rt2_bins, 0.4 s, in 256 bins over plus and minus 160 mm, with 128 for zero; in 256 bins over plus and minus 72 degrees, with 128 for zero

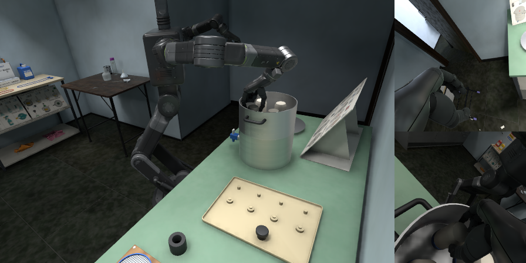R 354 -370 245, 0 0 -100, -93 36 0, 27, tips 15 17 124, 15 75 125, 7 44 71, -10 40 63, -21 39 57. L 385 331 340, 0 0 -100, -100 0 0, 26, tips 15 -26 124, 24 -67 125, 6 -67 125, -10 -41 66, -21 -39 60. Base. Camera 144 -1261 641, -3 88 -48, 100 -1 -8

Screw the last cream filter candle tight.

0 128 127 128 128 128 43 223 128 128 128 128 127 128 128 128 126 128 128 126 128 128 126 128 128 128 128 128 128 187 128 128 128 128 128 128 128 128 128 128 128 128 128 128 128 128 128 128
